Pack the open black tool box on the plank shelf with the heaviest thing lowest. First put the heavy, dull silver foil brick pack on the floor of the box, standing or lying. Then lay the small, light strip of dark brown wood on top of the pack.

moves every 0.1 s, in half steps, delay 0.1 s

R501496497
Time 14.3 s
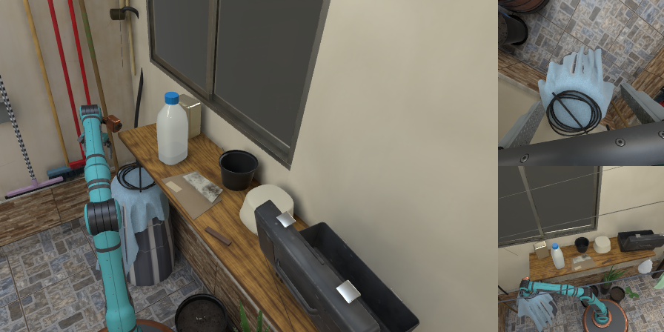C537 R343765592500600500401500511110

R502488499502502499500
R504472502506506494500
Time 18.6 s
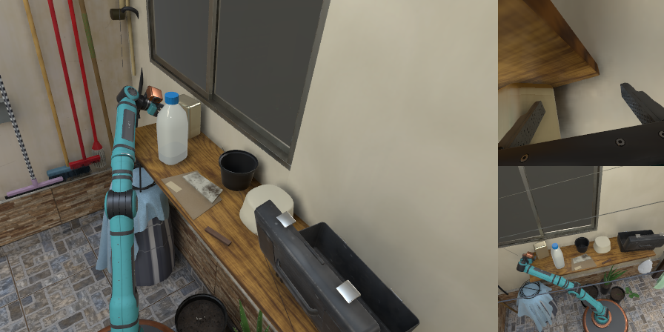C537 R423726645578550537457500590110

R512498467500510500500
R512498459500514500500
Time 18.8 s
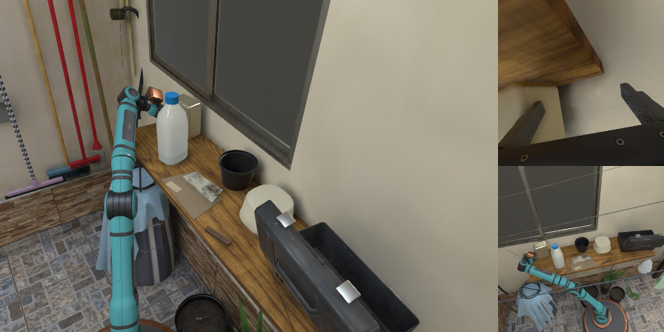C537 R424726643579550536459500591109

R514496454500516500500
R515496453500516500500
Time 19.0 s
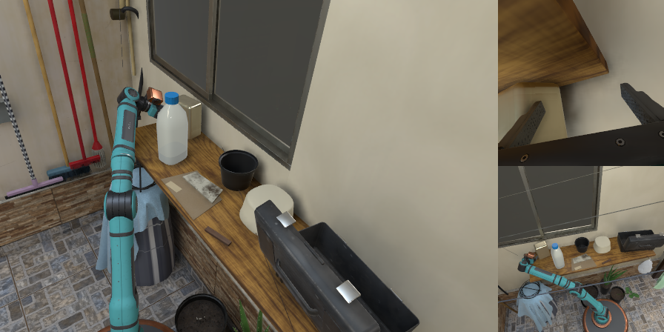C537 R424727641580550533461500592109

R518498453500516500500
R521498451500518500500
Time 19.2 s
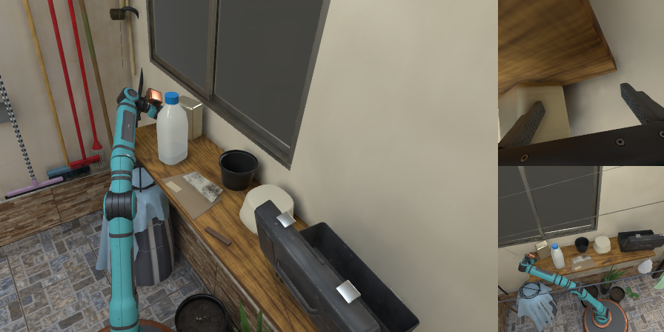C537 R425726637581550530465500594109

R524496452500518500500
R525496454500518500500
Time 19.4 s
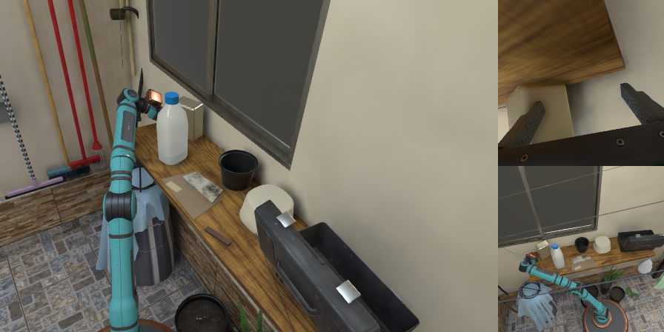C537 R427727634583550527469500595109

R528498454500516500500
R528498454500516500500
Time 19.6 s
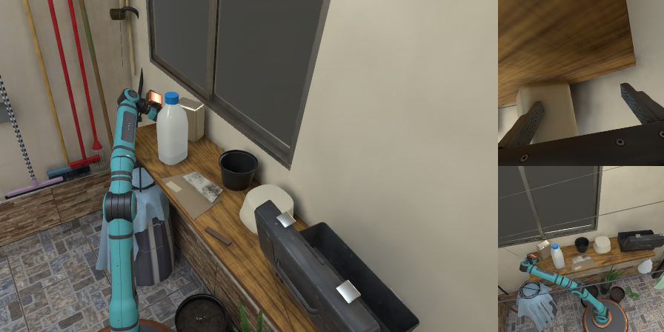C537 R428726631584550523474500597109

R531498455500516500500
R532498457500516500500
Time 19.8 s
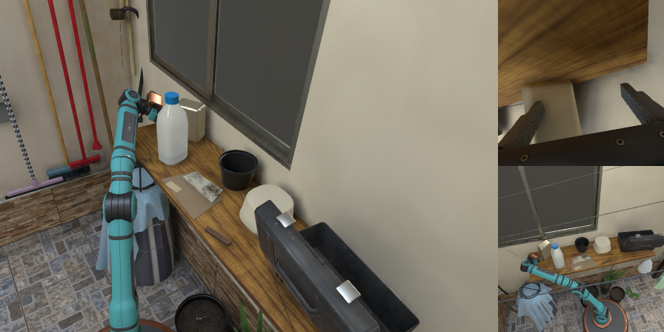C537 R430727628585550519478500598109

R527498467
hold
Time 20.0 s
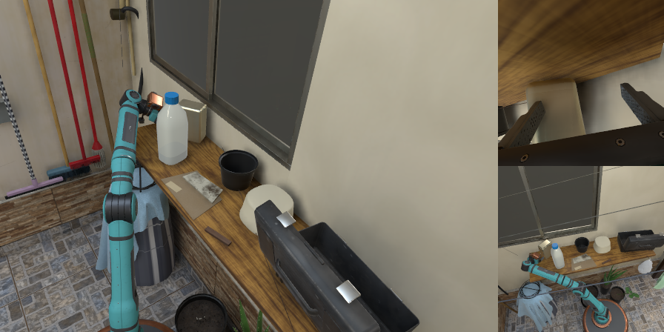C537 R432726624586550515483500598109

hold
R504498495501502502500
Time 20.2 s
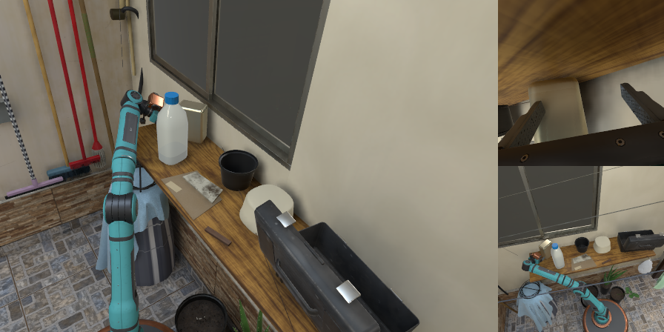C537 R434726622586549513485500599109

hold
hold
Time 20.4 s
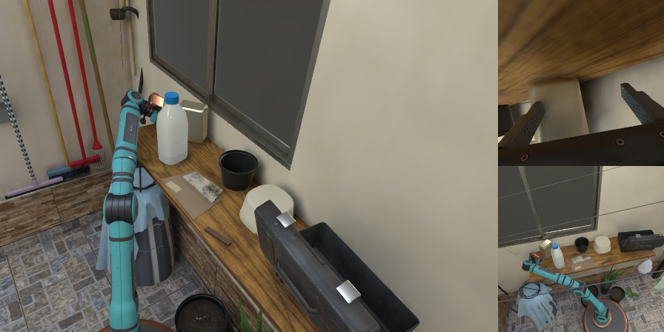C537 R434726622586550513485500599109

hold
R494488499500500500500
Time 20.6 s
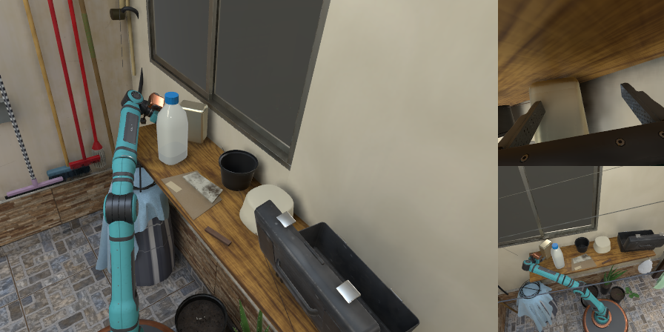C537 R434726622586550512486500599109

R486478500499502498500
R481458496499506491500
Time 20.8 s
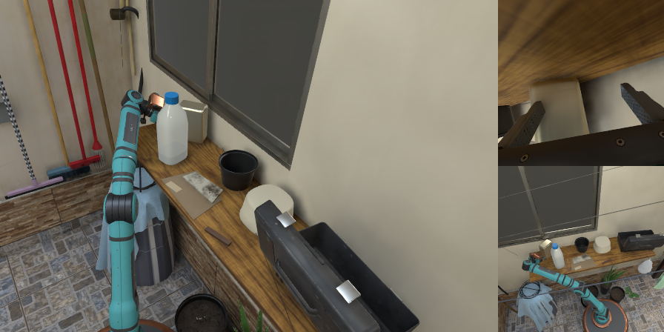C537 R434726622586550512486500599110

R484438489500512486500
R491416482500518477500
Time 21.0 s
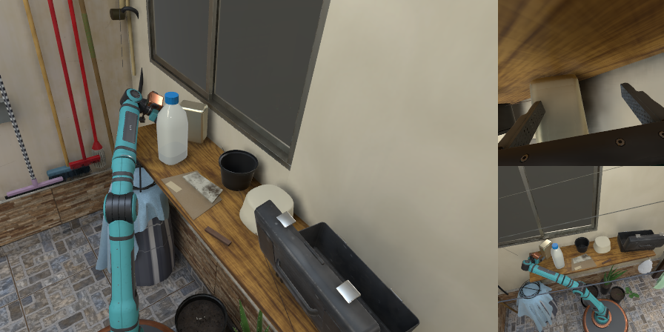C537 R433724622586549511487500599110

R499400472499522472500
R509396469499526468500
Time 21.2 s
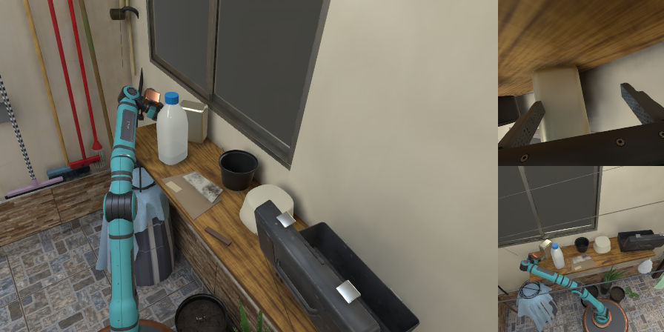C537 R431719621589545508490501600110

R517400466500526467500
R520414468501524471500
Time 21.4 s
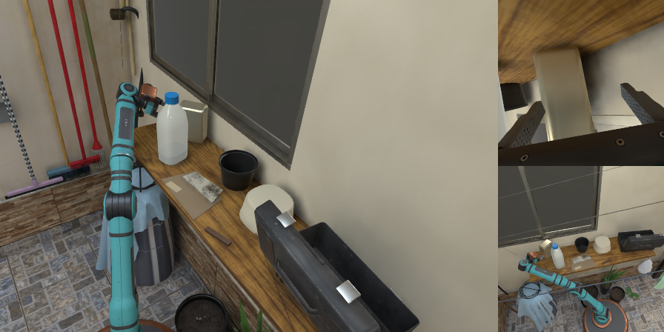C537 R431711619593538503497502600110

R521432473500518477500
R516456481499512484500
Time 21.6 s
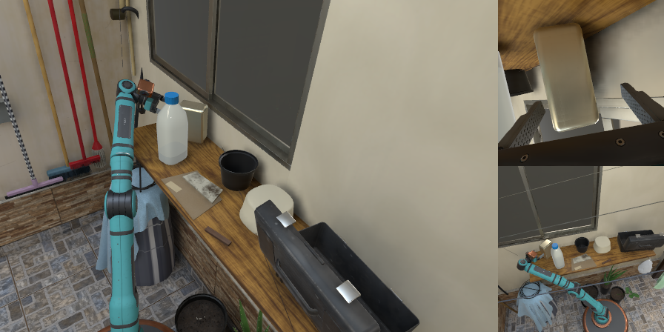C537 R433704617595530496503501600110

hold
hold
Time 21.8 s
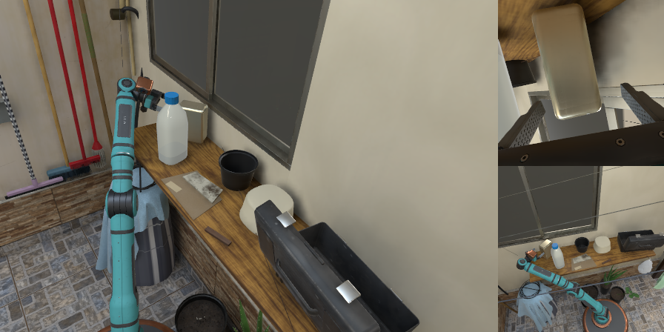C537 R434700616596525493507501600110

R504494495
hold
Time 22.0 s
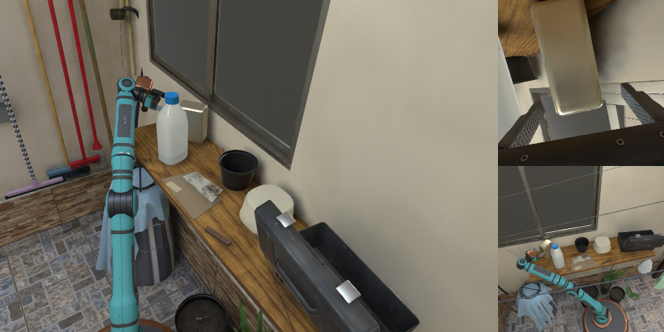C537 R434699615597524492508501600110

hold
hold
hold
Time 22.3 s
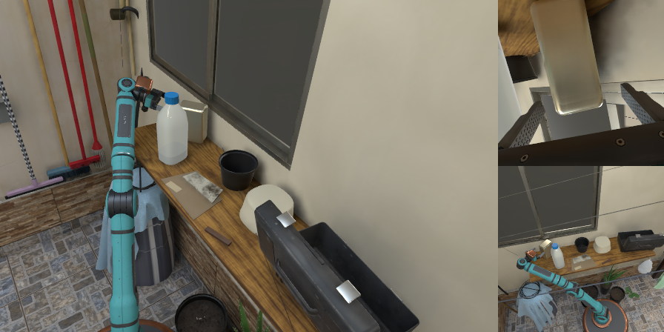C537 R434699615597523491509501600110

R506496494
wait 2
R504496495
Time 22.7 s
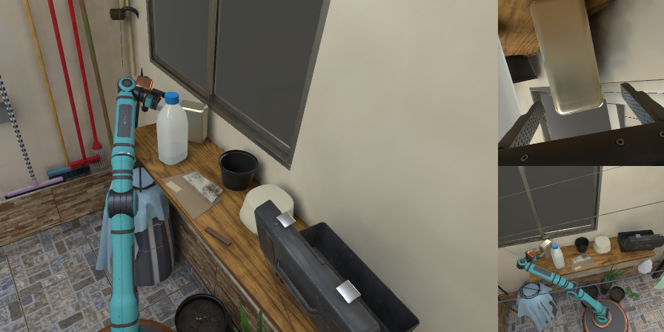C537 R435698615597523491509501600110

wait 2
R521496492502502499500
R539494487501504497500
